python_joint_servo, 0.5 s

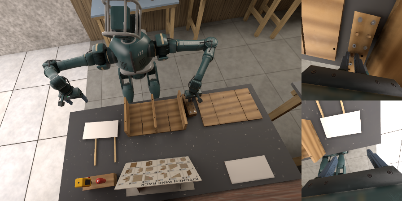R joints 123 78 -96 112 -72 111 38, 355 -374 279, 0 1 -100, -1 -100 -1, 89. L joints 108 82 -121 118 -94 77 36, 358 379 58, 0 0 -100, 1 -100 0, 16. Torso joints 352. Base. Camera 888 86 1105, -49 -1 -87, 14 99 -8
right.servo_j([2.144, 1.355, -1.676, 1.949, -1.263, 1.940, 0.662])
right.gripper.move(0.089)
left.servo_j([1.877, 1.431, -2.111, 2.059, -1.645, 1.342, 0.634])
left.gripper.move(0.016)
torso.move(0.352)
base.move(0.000, 0.000, 0.000)

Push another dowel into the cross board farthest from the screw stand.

left.servo_j([1.876, 1.431, -2.113, 2.059, -1.647, 1.340, 0.635])
left.gripper.move(0.000)
